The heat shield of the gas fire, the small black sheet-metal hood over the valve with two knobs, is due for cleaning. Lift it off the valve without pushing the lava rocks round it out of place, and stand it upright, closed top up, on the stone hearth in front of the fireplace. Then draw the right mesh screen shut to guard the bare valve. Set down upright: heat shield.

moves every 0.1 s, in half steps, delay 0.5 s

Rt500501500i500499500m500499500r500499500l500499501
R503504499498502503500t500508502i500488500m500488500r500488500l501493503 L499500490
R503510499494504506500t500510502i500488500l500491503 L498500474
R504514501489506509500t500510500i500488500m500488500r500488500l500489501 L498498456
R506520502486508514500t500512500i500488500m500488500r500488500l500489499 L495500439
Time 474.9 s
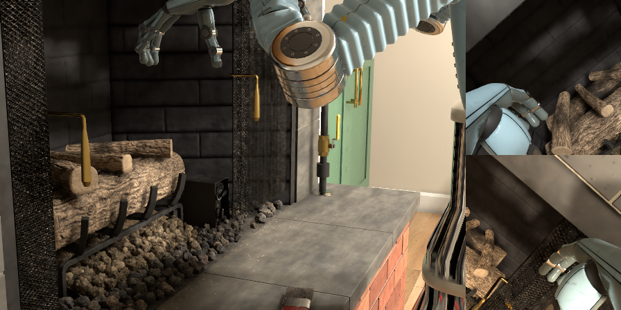C511 R528501652500600500409500542108t516523626i525655627m507655627r489656622l472656603e619493669 L477514565500600500591500458108t516477626i525345627m506345627r489344622l472344603e524511488

R507528500482512519500t500510499i500488500m500488500r500488500l500489499 L492500422
R508532498479514520500t500508499i500488500m500488500r500488500l500489500 L492498408
R508534498478514522500t500507499i500488500m500488500r500488500l500488500 L492498403
R509536501477514523500t500509500i500488500m500488500r500488500l500488500 L491500402
R509538501478514522500t500511500i500495500m500495500r500495500l500495500 L491500402
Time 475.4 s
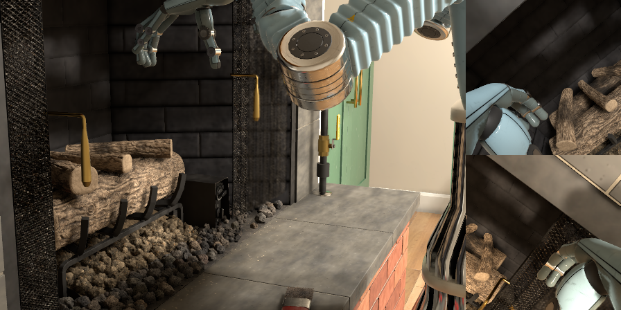C511 R528504652494600494411497545091t516534628i525641627m506641627r489642622l473643607e622496668 L476514558500600500591500458108t516477626i525345627m506345627r489344622l472344603e526511483

R510538499478514522500t500512500i500496500m500496500r500496500l500496500 L491500402
R510536499477514523500i500499500m500499500 L491500410
R510536499477516523500t500502500i500495500m500496500l500498500 L495500422
R508538498478516522500t500504499i500499500m500499500 L495500439
R508538498478514522500t500504500i500497500m500498500 L496500456
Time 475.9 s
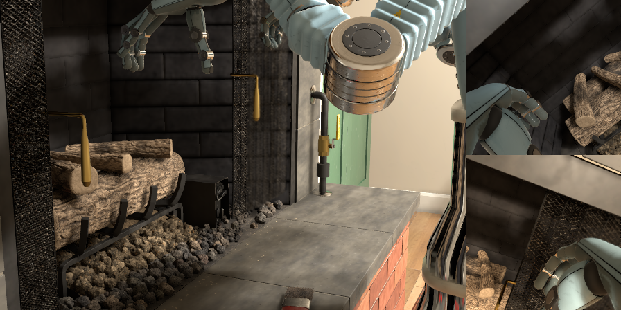C511 R529513651472593476419490557058t516547628i525621627m506621627r489622622l473624606e635512660 L473514532500600500591500458108t516477626i525345627m506345627r489344622l472344603e538510463

R508540498478514522500t500510499i500494499m500497499 L496500473
R508540498477514523500t500501500i500501500m500501500
R508538498477514523500t500499500m500501500
R508538498477516520500
R509538497477516520500
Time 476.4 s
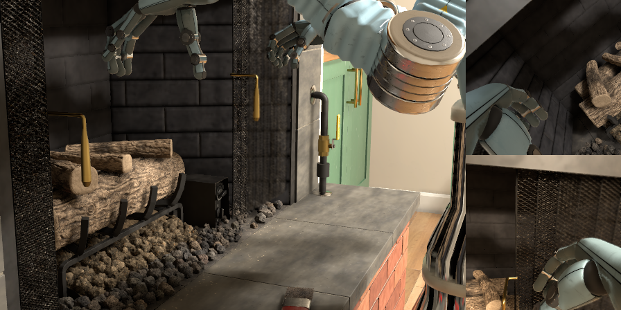C511 R530522650449578463430487570044t516558627i525617627m506618627r489619622l473622606e647528642 L471514511500600500591500458108t516477626i525345627m506345627r489344622l472344603e551508451

R509540497477514523500
R507540497477514523500
R507540497478514522500
R507536497479514520500
R505530496482512517500
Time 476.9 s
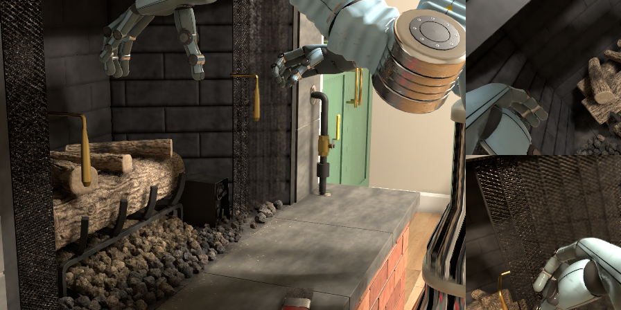C511 R532532649428555457443490582042t516560627i525618627m506618627r489619622l473622606e654538620 L471514509500600500591500458108t516477626i525345627m506345627r489344622l472344603e552508450

R504524498486508514500
R502518497489506512500
R501512498494504506500
R503506499497502501500
R502500501
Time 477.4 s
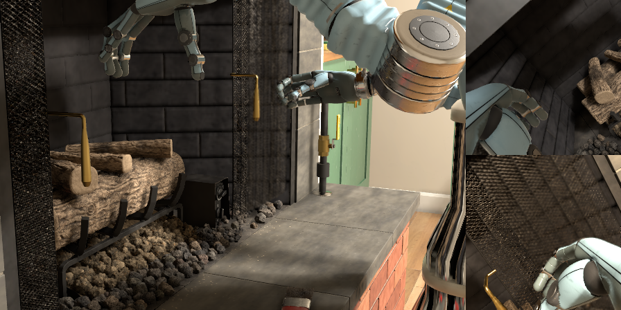C511 R533541649414530459456497590042t516560627i525618627m506618627r489619622l473622606e655542600 L471514509500600500591500458108t516477626i525345627m506345627r489344622l472344603e552508450

hold
hold
hold
R487496498r500497500l500497500 L506504521499506504500
R471494497t500503500i500498500m500499500 L508508542497512508500
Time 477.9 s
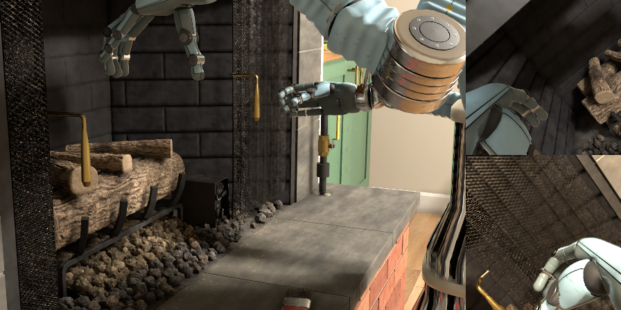C511 R533545648410521461460500592042t516560627i525618627m506618627r489619622l473622606e655542595 L470514509500600500591500458108t516477626i525345627m506345627r489344622l472344603e552508450

R453490495i500497500m500497500 L510510557496516509500
R441486492t500504500m500498500r500499500 L514512569497518512500
R440492486t500501499m500498500 L518514584496524517500
R448500484t500502500i500497500 L520516595495528518500e488528533
R460504485t500499500i500499500 L521516598495528518500
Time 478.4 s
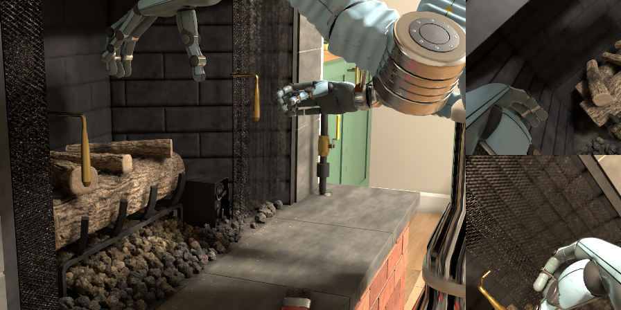C511 R531544648410521461460500592042t516560627i525618627m506618627r489618622l473620606e653543594 L471515512498600499589502455108t516477626i525345627m506345627r489344622l472344603e552508450

R472504488t500504499i500495500m500495500r500495500l500495500e474504492 L520516600495528518500
R486504493t500503499i500495500e490502501 L521518601497530519500
Rt500504499i500495500m500495500r500495500l500495500e497500501 L521518601497530519500
Rt500504502i500495500m500495500r500495500l500495500 L520518600495530518500
Rt500505500i500495500m500495500r500495500l500495500 L520520600495530518500
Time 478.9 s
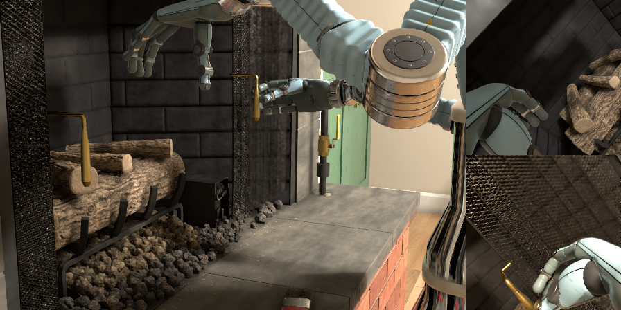C511 R516542645410521461460500592034t516564627i525614627m506615627r489616622l473619606e638546591 L475519534483599497577511437108t516477626i525345627m506345627r489344622l472344603e549513456

Rt500505499i500495500m500495500r500495500l500495500 L520518600497528519500
Rt500504499i500495500m500495500r500495500l500495500 L521518598498528518500
Rt500502500i500495500m500495500r500495500l500495500 L521520598496530517500
Rt500497501i500495500m500495500r500495500l500495500 L518520599495530518500
Ri500495500m500495500r500495500l500495500 L518520599495530518500
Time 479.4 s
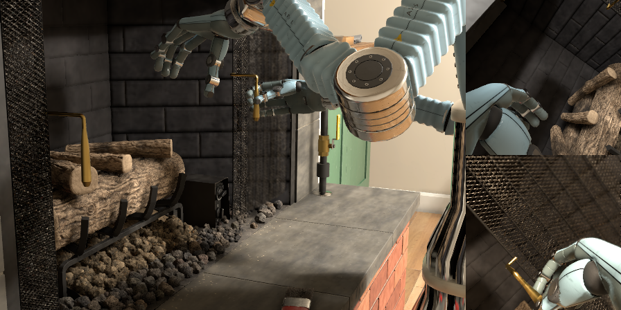C511 R513543644410521461460500592022t516569628i525607627m506608627r489609622l472611606e634546590 L480524562465594499554519418108t516477626i525345627m506345627r489344622l472344603e543519468

Ri500495500m500495500r500495500l500495500 L518520599495528518500
Ri500495500m500495500r500495500l500495500 L519520597497528519500
R502498501t500506499i500500499m500500499r500499500l500495500 L519520597497530519500
R507498512t501513496i499498499m500499499r500499499 L518518596495530518500
R514500526t501517494i499495498m500498498r500498499 L516518598495530518500
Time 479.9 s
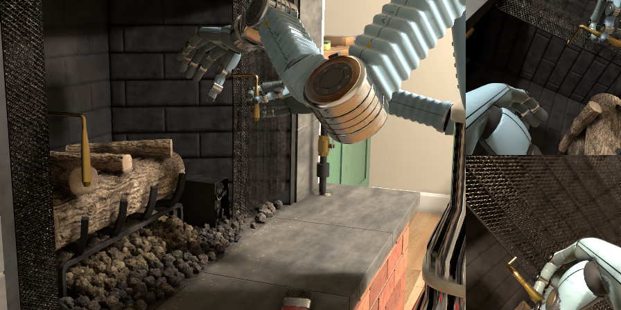C511 R513543644410521461460500592011t516572627i525599627m506600627r489601623l472603606e634546590 L485529590450586506525522406108t516477626i525345627m506345627r489344622l472344603e537523483

R523500549t501518492i498492497m500495498r500497499 L516520598495528518500
R530500563t501514494 L516520598496528517500
R534500575t501513495i499494497m499494498l500499500 L518520596496530517500
R539500586i499494498 L518520596495530518500
R541500590 L516520598495528518500
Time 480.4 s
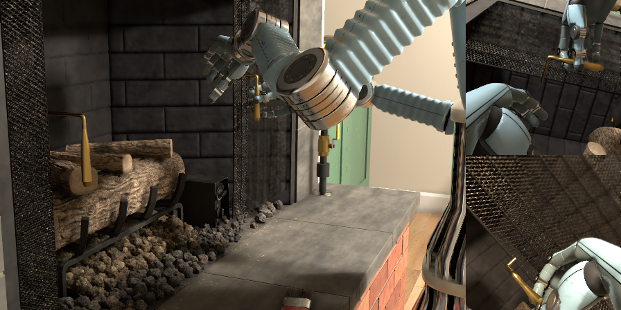C511 R514543645410521461460500592005t516575626i524595627m506598627r489599622l472596606e635546591 L490534618438576518495518402108t516477626i525345627m506345627r489344622l472344603e529521500

R540500587m500494498 L516520595496528517500
R536500579 L513516581497526515500
R530500566r500495499 L510512567497520512500
R522500546 L507510550497514508500
R516500530497502501500 L503508538498510506500
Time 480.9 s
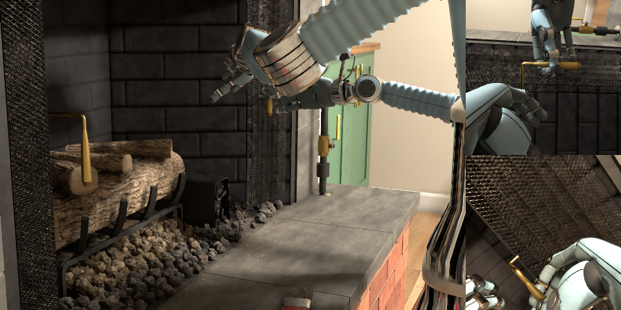C511 R523543665410521461460499592000t516579625i524592626m506597627r489600622l472595606e643544609 L496539646432566532465510407108t516477626i525345627m506345627r489344622l472344603e522511520

R511500517 L496500521498506506500
R504500508 L493494507
hold
hold
hold
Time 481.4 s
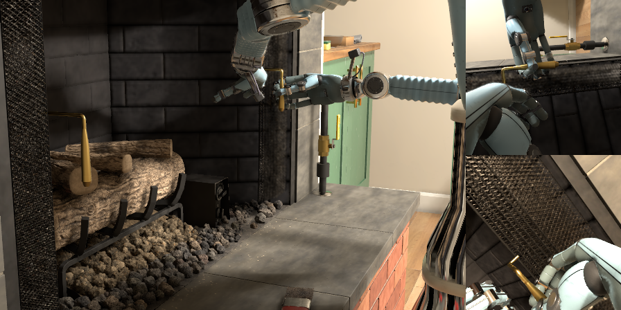C511 R531543682410521461460499592000t516579625i524592626m506597627r489600622l472595606e652535628 L500543666432558545446502416108t516477626i525345627m506345627r489344622l472344603e518490545

R501498498t502511496 L501500498
L501504498e498510496
Re504504505 L500510500e494520494
Re506510506 L500514500e493528493
Re503516502 L500518500e491534492
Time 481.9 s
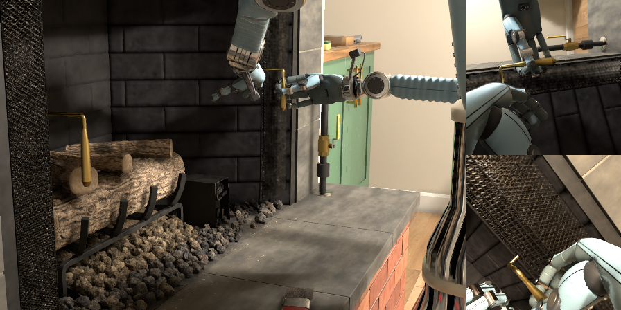C511 R532543684410521461461500592000t516580625i523591626m506597627r489600622l472595606e653534630 L499543668432557545445500417108t516477626i525345627m506345627r489344622l472344603e520479553

Re502520501 L501520498e492538490
Re502522501 L500524500e491542489
R501496498e501526503 L500528500e489546491
Re501530503 L499532497e488552489
Re499532504 L499532497501500498500e486554488
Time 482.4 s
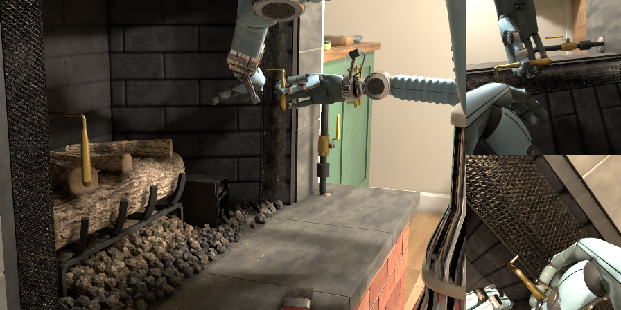C511 R532543684410521462461500592000t516580625i523591626m506597627r489601622l472595606e653535630 L499546668432557545445500417108t516477626i525345627m506345627r489344622l472344603e519483551

Re498534506 L500536500e487558491
Re500534507 L500538500e487562491
Re499534509 L500538500e487562491
Re499534509 L501540498e488562492
Re498532511 L501542498e487560494
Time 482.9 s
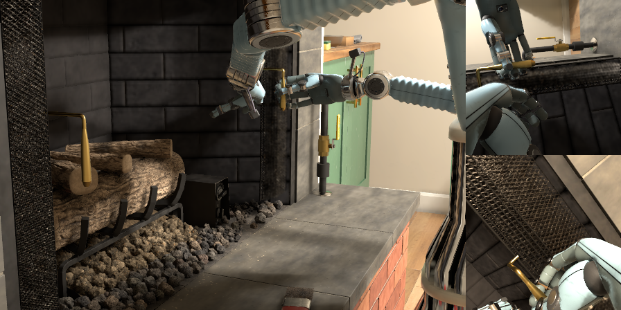C511 R532543684410521462461500592000t516580625i523591626m506597627r489601622l472595606e653542631 L499554668432558545444500417108t516477626i525345627m506345627r489344622l472344603e516496549

Re497532512 L500542500e489560495
R503496499e497532512 L500542500e489560495
Re496532514 L501542498e489560495
Re497530515 L501542498e489560495
Re496528517 L500540500e488558497
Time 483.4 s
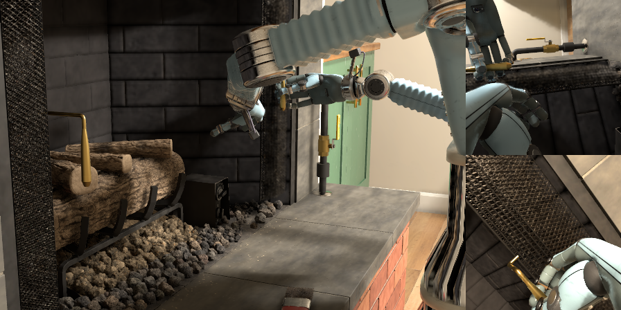C511 R532543684410521462461500592000t516580625i523591626m506597627r489601622l472595606e653552632 L499565668432558545444500417108t516477626i525345627m506345627r489344622l472344603e513512546

Re495528518 L500538500e488556497
Re497528519 L501536498e486556496
R501498498e496526521 L501534498e486556496
Re496524521 L500530500e488556497
Rt501510496m500493497e496524521 L500530500e487552498
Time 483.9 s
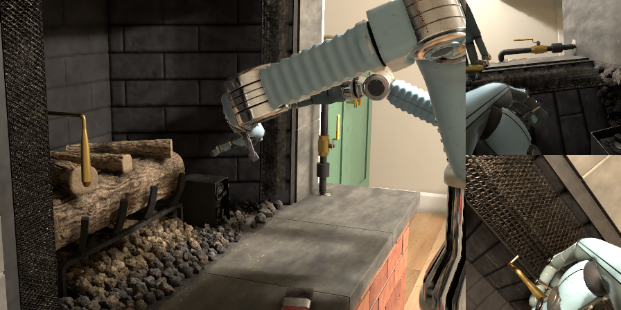C511 R532543684410521462461500592000t516580625i523591626m506597627r489601622l472595606e651561636 L499578668432558545445500417108t516477626i525345627m506345627r489344622l472344603e509529545

Re496522521 L501526498e485546497
Re498516518 L501522498e489538498
R503500499e498512513 L500518500e493530500
Re499510509 L502514501e494524501
L503512499e497520501
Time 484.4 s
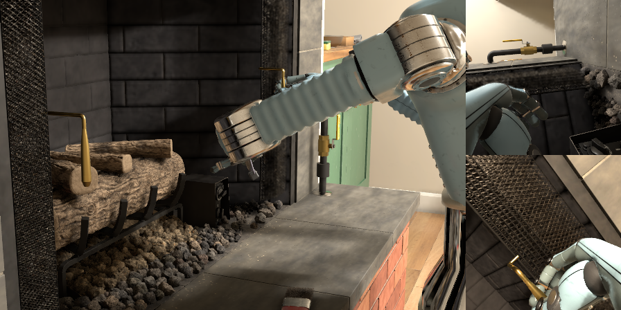C511 R532543684410521462461500592000t516580625i523591626m506597627r489601622l472595606e650569641 L499588668432558545444500417108t516477626i525345627m506345627r489344622l472344603e505545544

L501506498e498512499
Le498506499
L500500500501500503500
hold
L501500498500500500500
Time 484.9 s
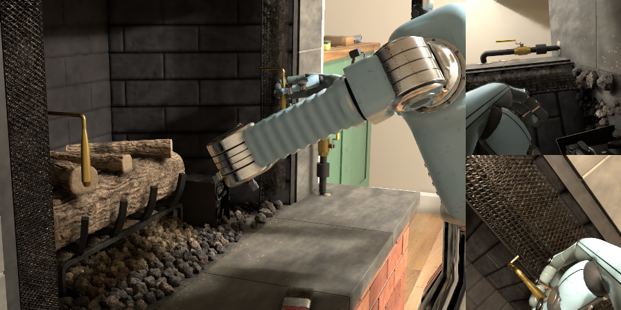C511 R532543684410521462461500592000t516580626i523591626m507596627r489601622l472595606e649573645 L499593668432558545444500417108t516477626i525345627m506345627r489344622l472344603e502555543

hold
hold
L497508508
L491516518
L483526525
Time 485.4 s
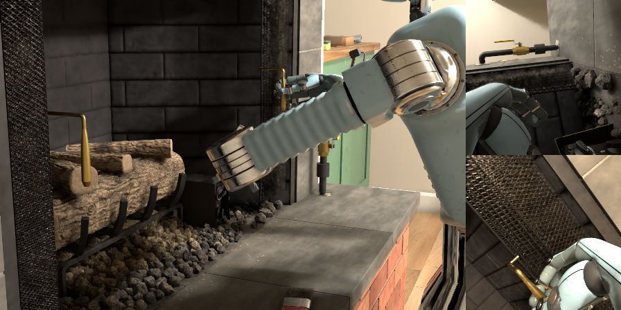C511 R532543684410521461461500592000t515580625i523591626m507596627r489601622l472595606e649574646 L499594668432557546444500417108t516477626i525345627m506345627r489344622l472344603e502556543

L479534532
L476536532
L473532525
L472528517
L474522514
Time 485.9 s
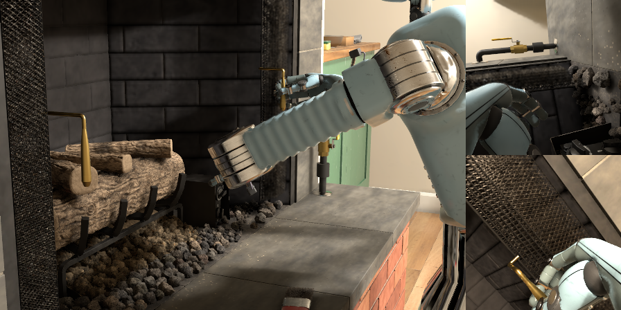C511 R532543684410521461461500592000t515580625i523591626m507596627r489601622l472595606e649574646 L498596671432557546444500417108t516477626i525345627m506345627r489344622l472344603e503556545

L478518512
Rt502509496i500496498m499493496r500495498 L481514507
L489506502
L497500501
R503500499t503509496i499496498m500495497r500496499
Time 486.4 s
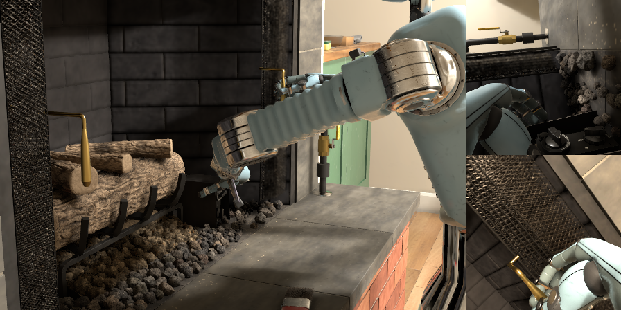C511 R532543684410521462461500592000t515580625i523591626m507596627r489601622l472595606e649574646 L490606678432557546444500417108t516477626i525345627m506345627r489344622l472344603e506550557

Lt500495500i500506500m500506500r500506500l500503503
Lt500491502i500512500m500512500r500512500l500509503
Lt500490501i500512500m500512500r500512500
Rm499494497 Lt500490500i500512500m500512500r500512500l500512500
Lt500488500i500512500m500512500r500512500l500511499
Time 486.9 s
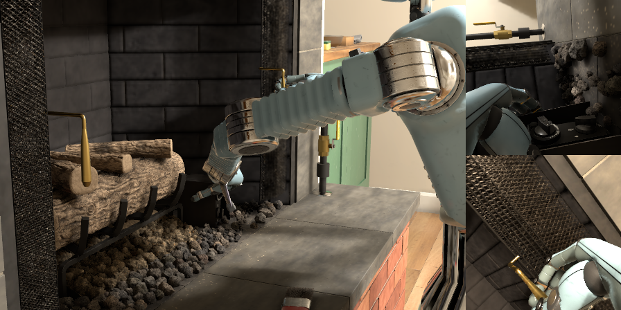C511 R531543684410520461460499592000t516580625i524591626m506596626r488601621l472595606e649574646 L487608680432557546444500417108t516477626i525345627m506345627r489344622l472344603e508546564

Li500506500m500512500r500512500l500511499
Lt500495500i500500501m500499500r500505500l500504499
Lt500496501i500508501m500503500r500501500
Lt500491502i500514502m500507500
Lt500487501i499518501m500510500r500503501
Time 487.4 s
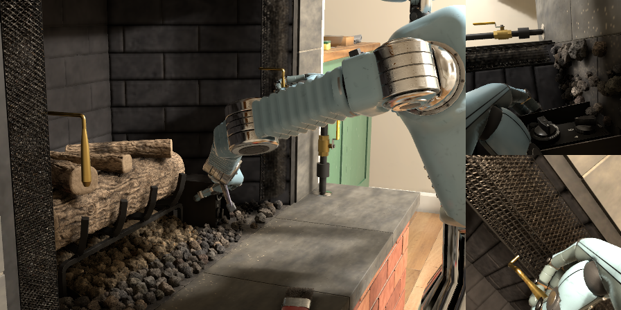C511 R531543684410520461460500592000t516580625i524591626m506596626r488601621l472595606e649574646 L487608680432557546444500417088t516465628i525360627m506361627r489360622l472359607e508546564

Lm500508500r500503501
hold
hold
L500486500
L500472500
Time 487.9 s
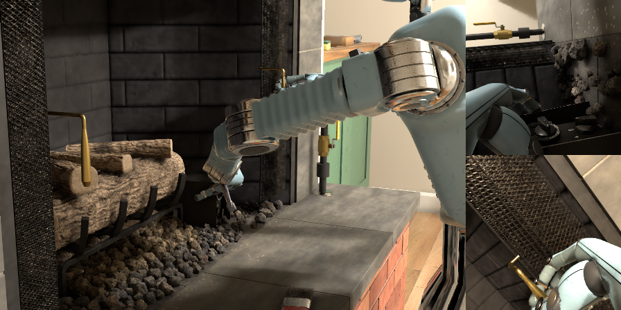C511 R531543684410520461460499592000t516580625i524591626m506596626r488601621l472595606e649574646 L487608680432557546444500417087t516464629i525360627m506362627r489363622l472365606e508546563

L502454501
Rt501508496 L503444499
L501426498
Rt501508497 L501414498
L503412499
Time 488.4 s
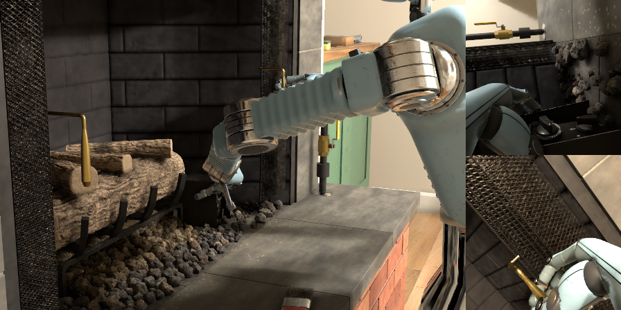C511 R531543684410520461460500592000t516580625i524591626m506596626r488601621l472595606e649574646 L487607680432557546445500417087t517464628i525359627m506361627r488363623l472365606e508546563

L502420501
L500438500
L501458498500500500500
L501478498
hold
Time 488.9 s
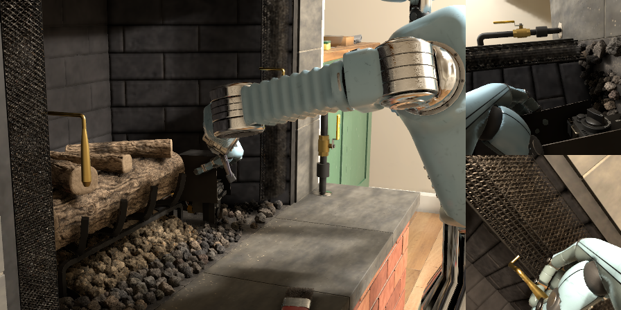C511 R531543684410520461460500592000t516580625i524590625m506596626r488601621l472595606e649574646 L487589679432557545445500417087t517464628i525359627m506361627r488363623l472365606e501538558

hold
hold
hold
hold
L503494499
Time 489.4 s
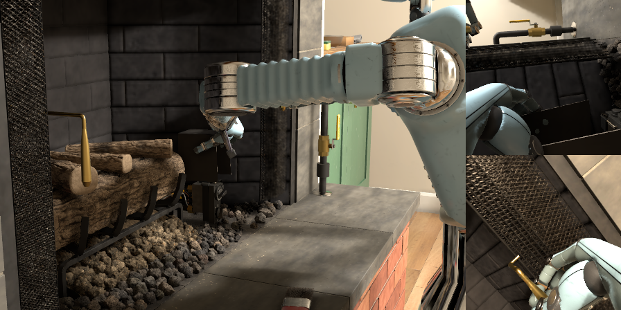C511 R531543684410520461460500592000t516580625i524590625m506596626r488601621l472595606e649574646 L487577679432558545445500417087t517464628i525359627m506361627r488363623l472365606e498528557

Lt498487502i500517502r501502500
L501494498
hold
hold
L513496487
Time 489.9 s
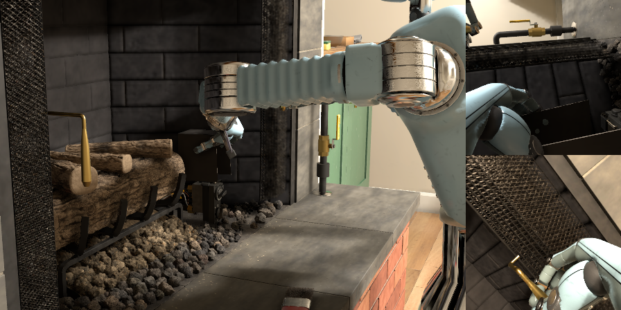C511 R531543684410520461460500592000t516580625i524590625m506596626r488601621l472595606e649574646 L487577680432558545445500417087t517464628i525359627m506361627r488363623l472365606e498528557

L525496473
L537498455500502500500
L549496444
L562496433502504501500t501490500i498517501r500503500
L569498426502504501500
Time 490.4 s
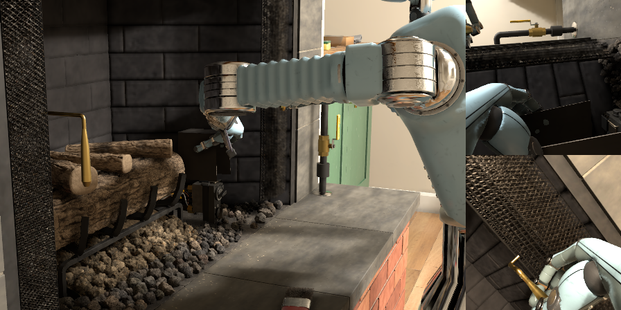C511 R531543684410520461460500592000t516580625i524590625m506596626r488601621l472595606e649574646 L487577679432558545445500417084t515461629i526360627m507362628r489363623l472365606e498528557

L572504425502506501500
L574510429500508500500
L577518431500508500500
L579524435500510500500
L580530438500512500500
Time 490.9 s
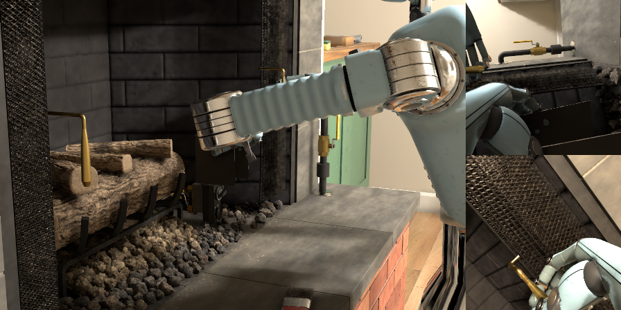C511 R531543684410520461460500592000t516580625i524590625m506596626r488601621l472595606e649574646 L500576665433557547443500418086t516462629i525360627m507362628r489363623l472365606e494539542

Rt502508497 L582534439500512500500
L579534440499512502500
L578536441499514502500
L573544448500512500500
L562550455498508499500
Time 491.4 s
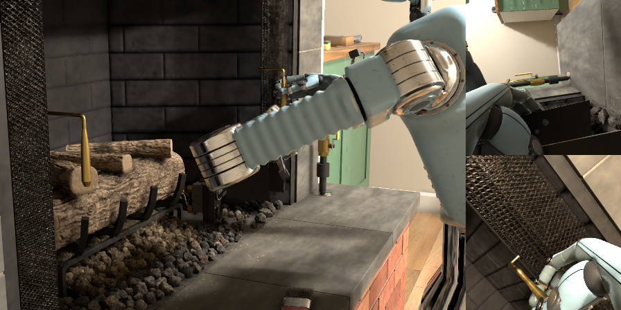C511 R531543684410520461460500592000t516580625i524590625m506596626r488601621l472595606e649574646 L520581646437557552437501422087t516464628i525359627m506362628r489363623l472365606e496552526

L544558470498506499500
L527558485
L516550491
L508536496
L504526498
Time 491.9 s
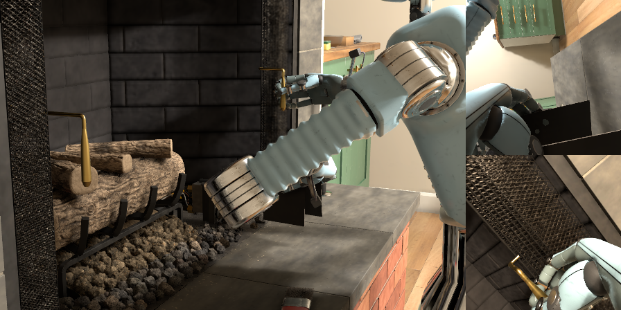C511 R531543684410520461460500592000t516580625i524591625m506596626r488601621l472595606e649574646 L541592630442557558429500430087t516464628i525359627m506362628r489363623l472365606e502564514

L501518498
L501508498
hold
L501500498
hold
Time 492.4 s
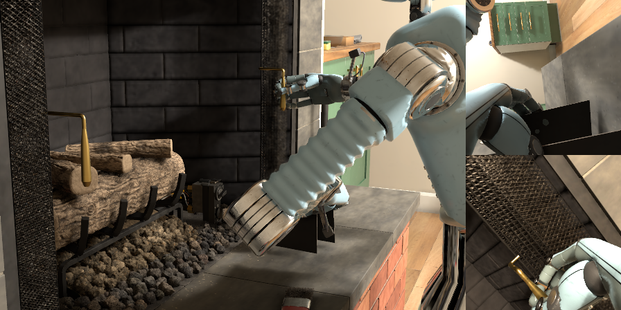C511 R531543684410520461460500592000t516580625i524590625m506596626r488601621l472595606e649574646 L546606627443557559428500431087t516464628i525359627m506362628r489363623l472365606e510573509

Lt500490502i500513501m500506499r500502500
Lt500497502i500504501m500502500r500501500
Lt500501501i500499500m500499500r500499500l500499500
Lt500503499i500496500m500496500r500496500l500496500
Lt500507498i500494500m500494500r500494500l500494500
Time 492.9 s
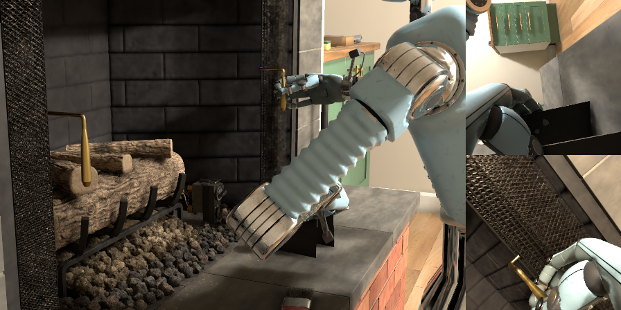C511 R531543684410520461460500592000t516580625i524591625m506596626r488601621l472595606e649574646 L546608627444557560428500431087t516464628i525359627m506362628r489363623l472365606e511574508

Rm500494497 Lt500514497i500488500m500487500r500486500l500484499
Lt500513497i500491500m500490500r500488500l500486500
Lt500508498i500496500
Lt500499500l500498499
hold
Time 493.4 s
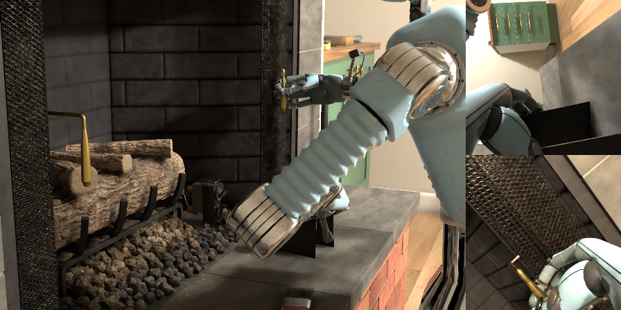C511 R531543684410520461460500592000t516580625i524591625m506596626r488601621l472595606e649574646 L546608627444557559428500431092t516466629i525357627m506359627r489361623l472362606e511574508

Lt500497500r500499500l500499499
Ll501501501
hold
Ll500500501
Ll500499499
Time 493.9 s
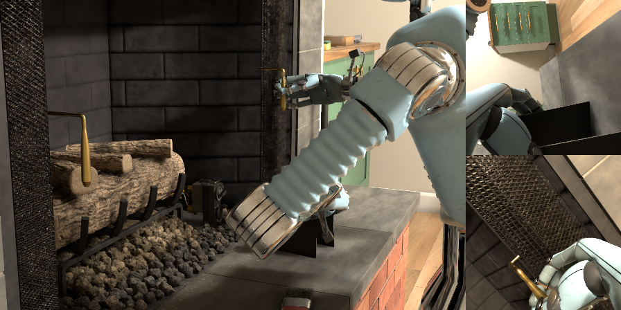C511 R531543684410520461460500592000t516580625i524591625m507596626r488601621l472595606e649574646 L546608627444557559428500431108t516476627i525348627m506348628r489348623l472347605e511574508

hold
hold
R503502499
L500492500
R503504499e506492492 L500484500e504484498
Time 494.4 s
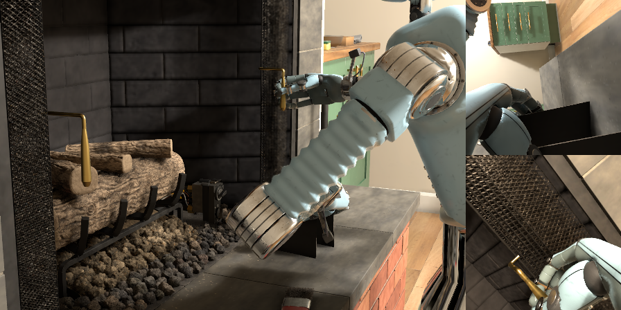C511 R531543684410520461460500592000t516580625i524591625m507596626r488601621l472595606e649574646 L546608627444557559428500431108t516474627i525348627m506348628r489347623l472346605e511574508

Re506486487 L500478500e509474497
Re506484484 L503474499502500501500e509468497
Re507482483 L500470500e509464497
Re506478480 L500464500e509458497
Re506476480 L500462500e508454498
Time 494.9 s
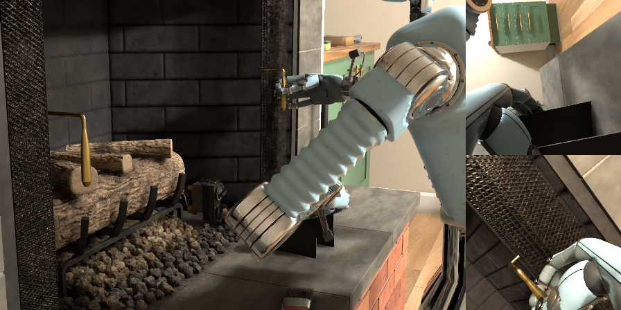C511 R531543684410520461460499592000t516580625i524590625m507596626r488601621l472595606e649574646 L546607627444557559428500431108t516474627i525348627m506348628r489347623l473349607e511574508

Re506474480 L501460498e508452498
Re506472480 L501460498e508452498
Re507470483 L503460499e508452498
Re507470483 L503460499e508452498
Rm499494497e506470484 L501462498e508452498
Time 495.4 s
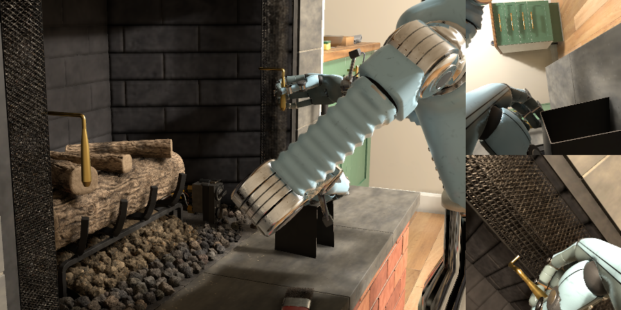C511 R531543684410520461460499592000t516580625i524591625m507596626r488601621l472595606e650569641 L546598627443557560428500431108t516474627i525348627m506348628r489347623l473349607e513564507

R504502501e504472486 L500468500e508456498
Re505476489 L500472500e507464500
Re504480493 L500476500e506470499
R503502499e503484495 L501482498e503478499
R503500499e502490497 L501488498e503484499
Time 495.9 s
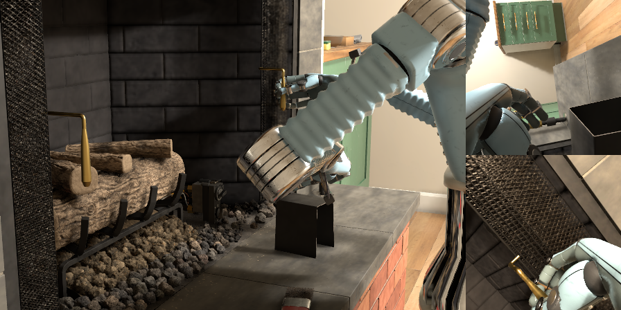C511 R531543684410520461460499592000t516580625i524590625m507596626r488601621l472595606e651562636 L546587627443557560428500431108t516474627i525348627m506348628r489347623l473349607e515551507

Re502494497 L500494500498500499500e500494500
hold
hold
hold
Rt501507497 L496498485
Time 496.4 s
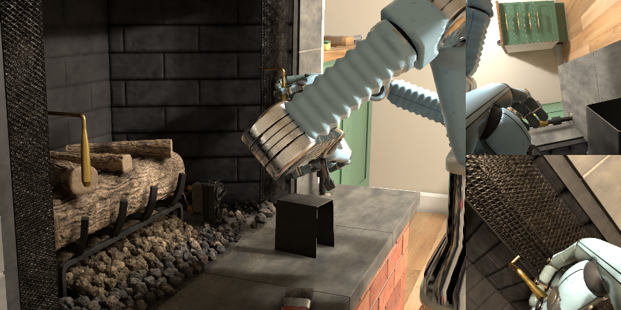C511 R531543684410520461460499592000t516580625i524590625m506596626r488601621l472595606e652555634 L546581627443557560428500431108t516474627i525348627m506348628r489347623l473349607e517541506

R502500497 L488498468
R497500483499498497500 L479498452
R489502466499496497500 L472498438
R480502443498494499500 L467498423
R472502423498492499500 L463498415
